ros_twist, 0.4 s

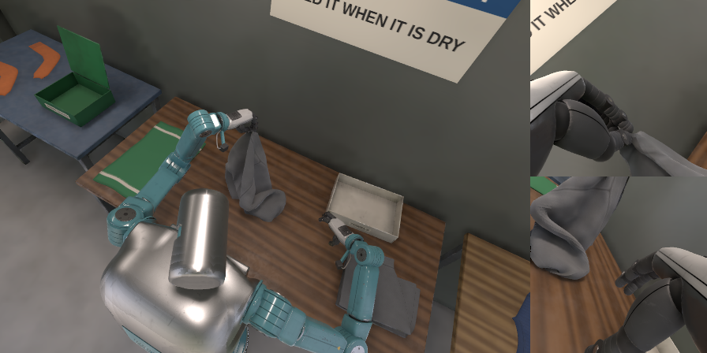R 472 -302 172, 21 26 -94, 60 72 34, 80, tips 15 0 125, 21 94 126, 4 94 125. L 572 101 410, 47 -20 -86, -79 35 -51, 0, tips 14 -44 122, 22 -53 125, 5 -53 124. Base. Camera -91 -226 1166, 54 20 -81, 47 -88 10

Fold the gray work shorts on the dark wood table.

right_twist: {linear: {x: 0.000, y: 0.000, z: 0.000}, angular: {x: 0.00, y: 0.00, z: 0.00}}
right_gripper: {position: 0.080}
right_thumb: {thumb_x: 0.000, thumb_y: 0.000, thumb_z: 0.000}
right_index: {index_x: 0.000, index_y: 0.000, index_z: 0.000}
right_middle: {middle_x: 0.000, middle_y: 0.000, middle_z: 0.000}
left_twist: {linear: {x: -0.026, y: 0.001, z: 0.090}, angular: {x: -0.07, y: -0.15, z: 0.15}}
left_gripper: {position: 0.000}
left_thumb: {thumb_x: 0.000, thumb_y: 0.000, thumb_z: 0.000}
left_index: {index_x: 0.000, index_y: 0.000, index_z: 0.000}
left_middle: {middle_x: 0.000, middle_y: 0.000, middle_z: 0.000}
cmd_vel: {linear: {x: 0.000, y: 0.000}, angular: {z: 0.000}}
